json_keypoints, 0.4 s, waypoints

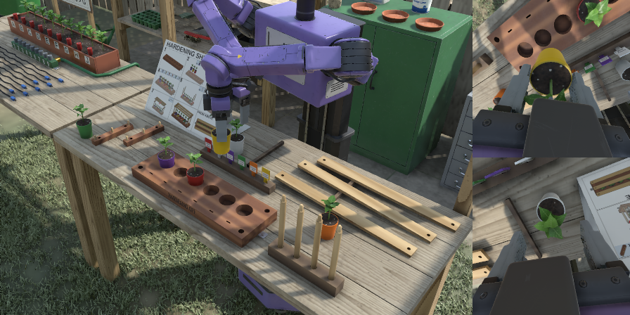R 305 -45 155, 0 0 -100, 1 -100 0, 78. L 513 154 271, 0 1 -100, -55 -83 -1, 56. Base. Camera 1185 1094 1008, -50 -64 -58, -79 61 -1
{"right": {"points": [305.0, -45.0, 275.4, 304.4, 3.9, 155.4, 305.0, -94.0, 155.4]}, "left": {"points": [513.2, 152.8, 391.0, 491.9, 122.0, 270.7, 534.1, 185.8, 271.2]}, "base": [0.0, 0.0, 0.000]}

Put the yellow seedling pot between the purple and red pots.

{"right": {"points": [304.7, -45.1, 275.4, 304.1, 4.0, 155.4, 304.7, -93.9, 155.3]}, "left": {"points": [543.1, 23.0, 396.2, 519.6, -6.1, 276.3, 566.3, 51.2, 276.1]}}
